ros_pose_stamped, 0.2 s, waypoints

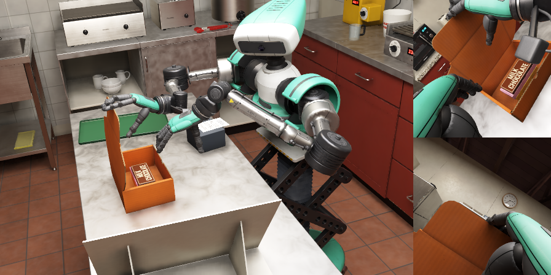R 654 45 258, 88 11 -47, 47 6 88, 96, tips 15 -12 123, 21 111 122, 4 106 126, -13 107 122, -28 104 102. L 513 200 203, 9 -5 -99, -86 51 -11, 96, tips 15 12 123, 21 -104 125, 4 -106 126, -13 -107 122, -28 -103 103. Base. Camera 875 1300 842, -33 -82 -47, -91 40 -6
right_pose: {position: {x: 0.6541, y: 0.0454, z: 0.2581}, orientation: {x: 0.568, y: 0.642, z: 0.387, w: 0.341}}
right_gripper: {position: 0.0960}
right_thumb: {thumb_x: 0.0150, thumb_y: -0.0118, thumb_z: 0.1231}
right_index: {index_x: 0.0212, index_y: 0.1111, index_z: 0.1219}
right_middle: {middle_x: 0.0039, middle_y: 0.1060, middle_z: 0.1255}
right_ring: {ring_x: -0.0126, ring_y: 0.1071, ring_z: 0.1220}
right_little: {little_x: -0.0277, little_y: 0.1043, little_z: 0.1022}
left_pose: {position: {x: 0.5135, y: 0.2003, z: 0.2030}, orientation: {x: -0.495, y: 0.867, z: -0.047, w: 0.026}}
left_gripper: {position: 0.0960}
left_thumb: {thumb_x: 0.0150, thumb_y: 0.0121, thumb_z: 0.1229}
left_index: {index_x: 0.0208, index_y: -0.1043, index_z: 0.1247}
left_middle: {middle_x: 0.0040, middle_y: -0.1062, middle_z: 0.1256}
left_ring: {ring_x: -0.0126, ring_y: -0.1067, ring_z: 0.1217}
left_little: {little_x: -0.0281, little_y: -0.1030, little_z: 0.1030}
base: {forward: 0.0000, left: 0.0000, turn_left: 0.000}

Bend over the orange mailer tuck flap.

right_pose: {position: {x: 0.6380, y: 0.0470, z: 0.2426}, orientation: {x: 0.570, y: 0.644, z: 0.382, w: 0.338}}
right_gripper: {position: 0.0903}
right_thumb: {thumb_x: 0.0150, thumb_y: -0.0121, thumb_z: 0.1234}
right_index: {index_x: 0.0212, index_y: 0.1001, index_z: 0.1259}
right_middle: {middle_x: 0.0039, middle_y: 0.1059, middle_z: 0.1255}
right_ring: {ring_x: -0.0126, ring_y: 0.1073, ring_z: 0.1220}
right_little: {little_x: -0.0287, little_y: 0.1055, little_z: 0.1013}
left_pose: {position: {x: 0.5145, y: 0.2003, z: 0.2025}, orientation: {x: -0.495, y: 0.867, z: -0.046, w: 0.026}}
left_thumb: {thumb_x: 0.0149, thumb_y: 0.0124, thumb_z: 0.1235}
left_index: {index_x: 0.0205, index_y: -0.1054, index_z: 0.1246}
left_middle: {middle_x: 0.0039, middle_y: -0.1064, middle_z: 0.1256}
left_ring: {ring_x: -0.0125, ring_y: -0.1070, ring_z: 0.1215}
left_little: {little_x: -0.0283, little_y: -0.1041, little_z: 0.1029}
base: {forward: 0.0000, left: -0.0001, turn_left: 0.000}
